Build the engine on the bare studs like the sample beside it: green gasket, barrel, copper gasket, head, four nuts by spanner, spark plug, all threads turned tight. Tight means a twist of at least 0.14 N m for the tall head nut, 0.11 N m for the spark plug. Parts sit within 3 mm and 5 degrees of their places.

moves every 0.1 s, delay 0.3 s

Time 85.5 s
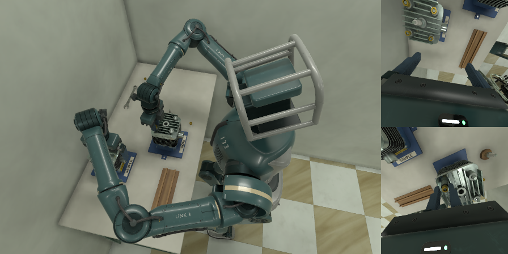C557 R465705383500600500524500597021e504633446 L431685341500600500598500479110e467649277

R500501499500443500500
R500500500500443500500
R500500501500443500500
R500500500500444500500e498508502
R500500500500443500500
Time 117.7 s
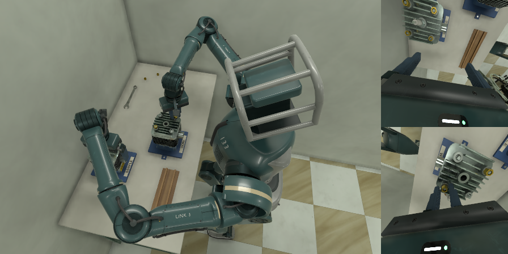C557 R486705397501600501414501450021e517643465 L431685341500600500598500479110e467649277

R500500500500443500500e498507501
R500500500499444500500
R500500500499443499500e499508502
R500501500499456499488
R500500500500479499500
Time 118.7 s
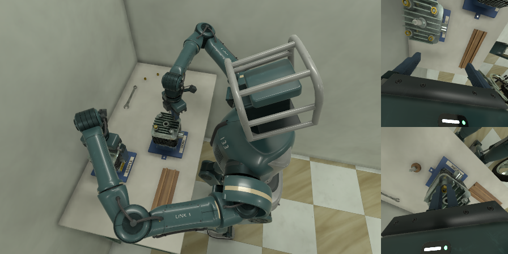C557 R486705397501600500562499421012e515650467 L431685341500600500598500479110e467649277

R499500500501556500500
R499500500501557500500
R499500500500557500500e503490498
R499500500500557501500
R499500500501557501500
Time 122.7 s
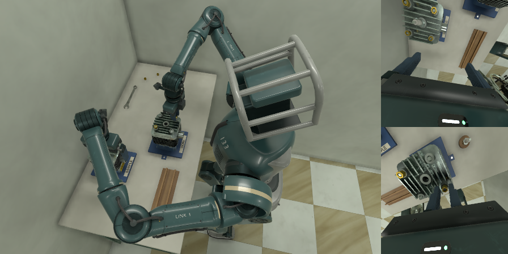C557 R486705397500600500529500596021e521630461 L431685341500600500598500479110e467649277

R500500500499444500500e498510504
R500500500499443500500
R500500500500443500500
R500501500500443500500e497509503
R500500500500443500500
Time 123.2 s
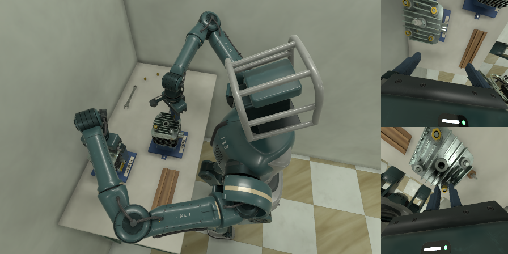C557 R486705397500600500428500570021e519636464 L431685341500600500598500479110e467649277

R500500500500443500500
R500500500500443499500e498509504
R500500500499444499500
R500500500499443500500e499507502
R500500501500443500500
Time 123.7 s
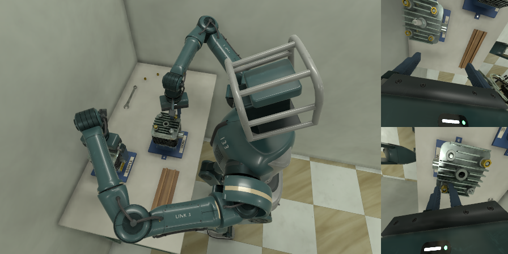C557 R486705397500600500405500468021e517642466 L432685341500600500598500479110e467649277

R500500500500443500500
R500500500500443500500e498507501
R500500500500443500500
R500500500500443499500
R500500500500456499488
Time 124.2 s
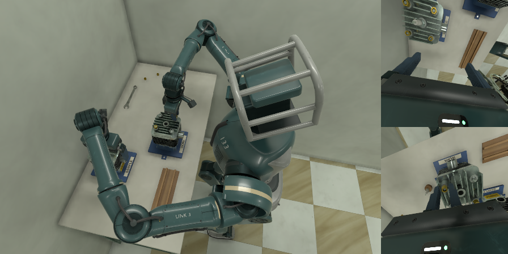C557 R486705397500600500483500401021e516647467 L432685341500600500598500479110e467649277

R500500500500479500500
hold
hold
hold
R500500500500500500496
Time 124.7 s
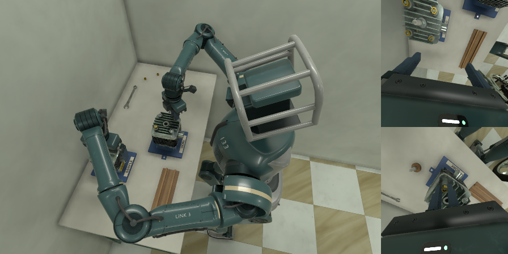C557 R486705397500600500562500422013e515651467 L431685341500600500598500479110e467649277

R500500500500513500500e502494500
R500500500500536500500
R500500500500552500500
R500500500500556500500e503491499
R500500500500557500500
R500500500501557500500
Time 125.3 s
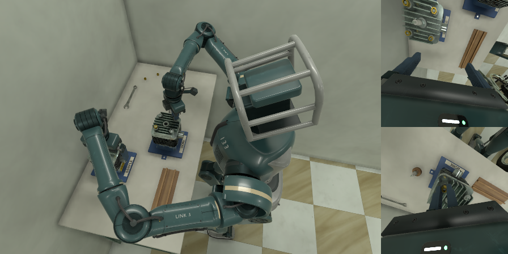C557 R486705397500600500540500409012e516649467 L431685341500600500598500479110e467649277

R500500500501557500500
R500500500501557500500e503490499
R500500500501557501500
R500500500501557501500e503489497
R500500500500557500500
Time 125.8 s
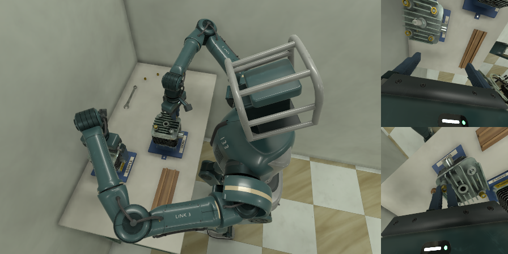C557 R486705397501600499438500422012e517645466 L431685341500600500598500479110e467649277

R500500500500557500500
R500500500500557500500e503489497
R500500500501556500500
R500500500501556500500
R500500500500557500500e503488494
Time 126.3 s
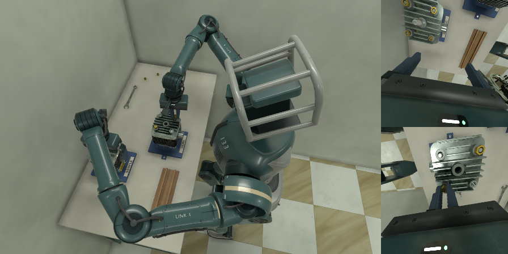C557 R486705397500600500402500519012e518640465 L431685341500600500598500479110e467649277

R500500500500557500500
R500500500501556500500
R500500500501556500500e503487494
R500500500501557500500
R500500499501557500500
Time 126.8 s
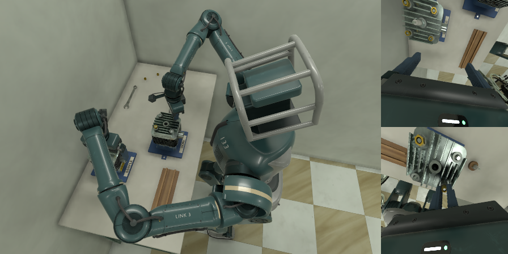C557 R486705397501600500471501596012e520634463 L432685341500600500598500479110e467649277

R500500499501557500500e504486492
R500500499500556500500
R500500499500556500500e506484490
R500500499500544500500
R500500499500521500500
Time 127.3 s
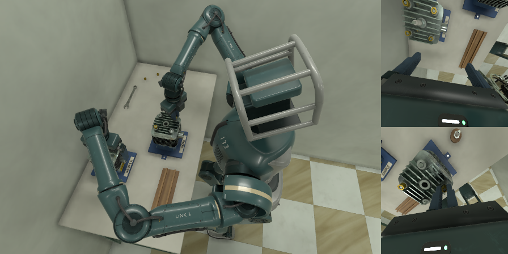C557 R486705398501600500571500570012e522627459 L432685341500600500598500479110e467649277

hold
R500500499500500500500
hold
R500500499500499500510
R500500499500499500509
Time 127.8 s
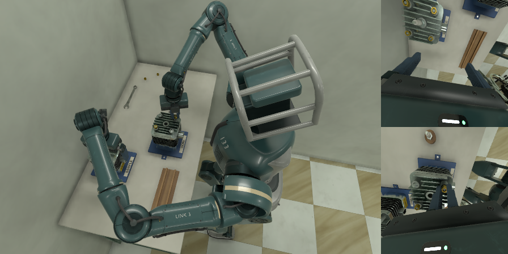C557 R486705398501600499599500516012e524622456 L432685341500600500598500479110e467649277

hold
hold
R500500500500488500500
R500500500500467500500
R500500501500454500500
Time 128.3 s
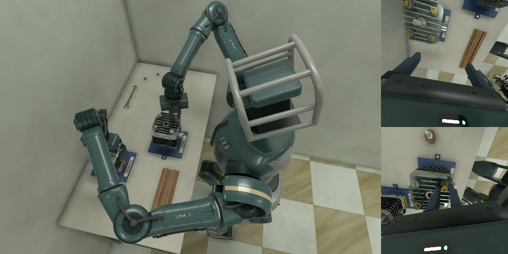C557 R486705397501600499599499516021e524622456 L431685341500600500598500479110e467649277

R500500501500450500500
R500500500500449500500e496511507
R500500500499449500500
R500500500499449500500
R500501500500449500500e497510504
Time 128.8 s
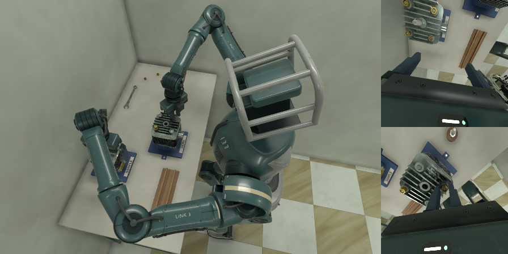C557 R486705397501600500564500577021e522627459 L431685341500600500598500479110e467649277

R500500500500449500500
R500500500500449500500
R500500500500449500500e496510504
R500500500500449500500
R500500500499449500500e498509503
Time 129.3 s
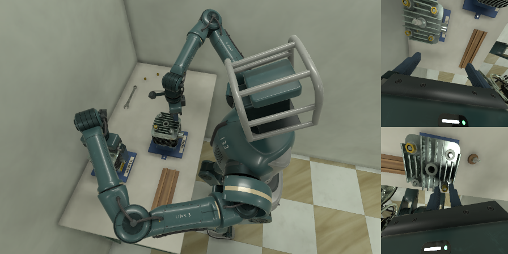C557 R486705397500600500471500596021e520633462 L431685341500600500598500479110e467650277

R500500501499449499500
R500500500500449500500
R500501500500449500500e497507501
R500500500500461500488
R500500500500481500500
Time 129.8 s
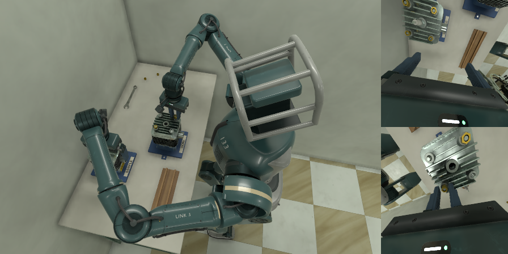C557 R486705397500600500405500530021e519639465 L432685341500600500598500479110e467649277

hold
R500500500
hold
R500500500500500500496
R500500500500512500500
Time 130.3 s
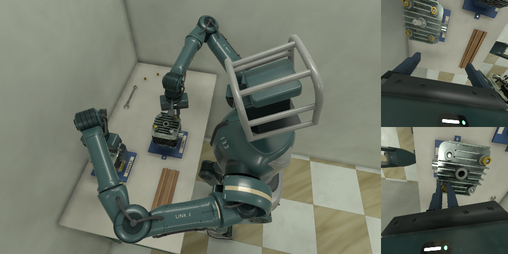C557 R486705397500600500401500484012e518641465 L431685341500600500598500479110e467649277

R500500500500533500500
R500500500500547500500e503491497
R500500500500551500500
R500500500500552500500
R500500500500552500500e502489495
R500500500501552500500
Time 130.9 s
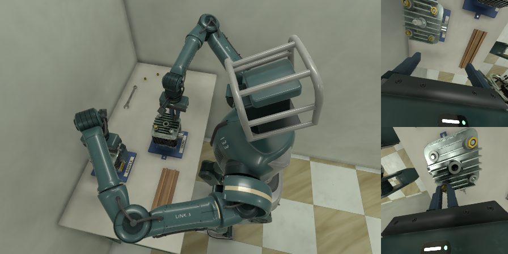C557 R486705397500600500407500536012e518639465 L431685341500600500598500479110e467649277

R500500500501552500500
R500500500500551500500
R500500500500551500500e504488495
R500500500501552500500
R500500499501552500500
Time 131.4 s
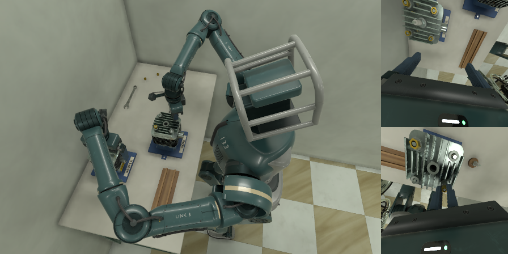C557 R486705397500600500480500598012e520634463 L431685341500600500598500479110e467649277

R500500499500551500500
R500500499500551500500e505486492
R500500499500551500500
R500500499501552500500
R500500499501540500500
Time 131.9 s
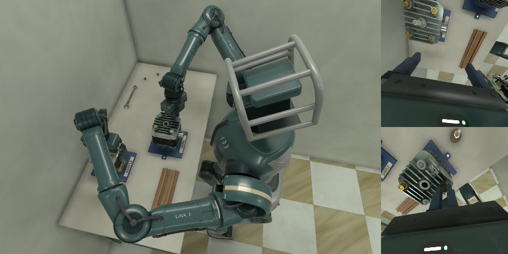C557 R486706398501600500571500571012e522628460 L432685341500600500598500479110e467649277

R500500499500519500500
hold
hold
R500500499500499500510
R500500499500499500509
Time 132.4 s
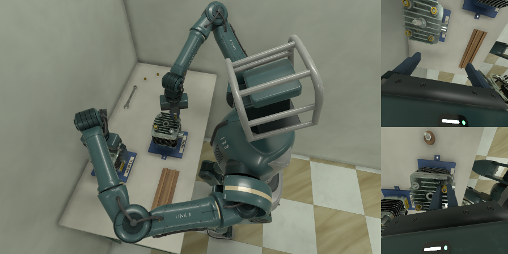C557 R486706398501600500599499512012e524622456 L432685341500600500598500479110e467649277

hold
hold
R500500500499496500500
R500500500499476500500
R500500501500454500500e496511507
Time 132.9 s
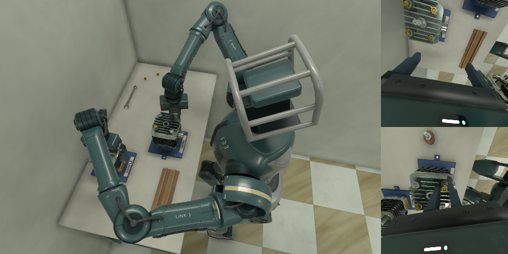C557 R486706397500600500599500512021e524622456 L431685341500600500598500479110e467649277

R500500501500444500500
R500500500500444500500
R500500500500444500500e496513507
R500500500500443500500
R500500500499443500500
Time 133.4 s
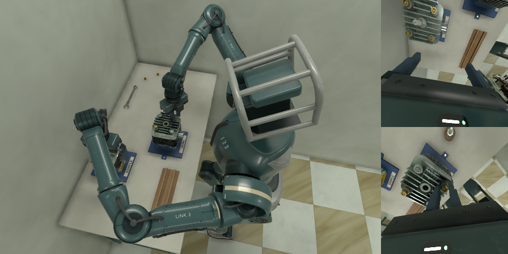C557 R486705397501600500569500573021e522627459 L431685341500600500598500479110e467649277

R500501500499443500500e497511505
R500501501500443500500
R500500500500443500500
R500500500500443500500e497510504
R500500500500443500500
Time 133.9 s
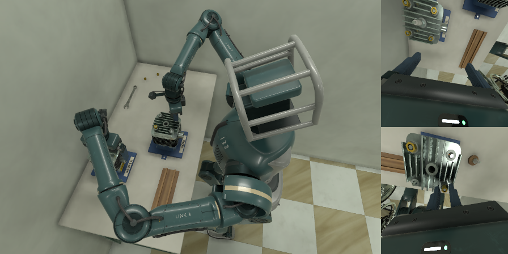C557 R486706397500600500468500595021e520634463 L431685341500600500598500479110e467649277

R500500500500443499500
R500500500499443499500e498509503
R500500500499444500500
R500500500499443500500
R500500500500443500500e498508502
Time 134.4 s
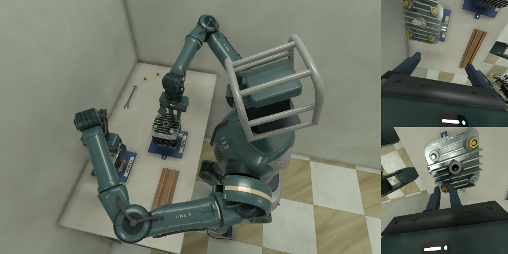C557 R486706397500600500401500515021e518640465 L432685341500600500598500479110e467649277

R500500500500443500500
R500500500500443500500
R500501500500443500500e498507501
R500500500500443499500
R500500500500443499500
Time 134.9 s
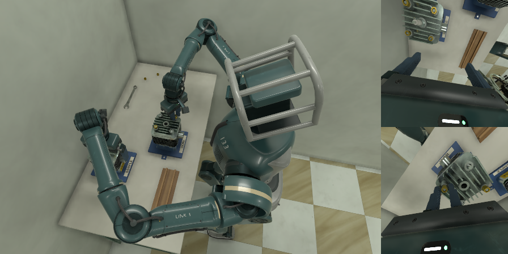C557 R486705397500600500441500419021e517645466 L431685341500600500598500479110e467649277

R500500500499443500500e498508501
R500500500499448500488
R500500500500468500500
hold
R500500500500498500500
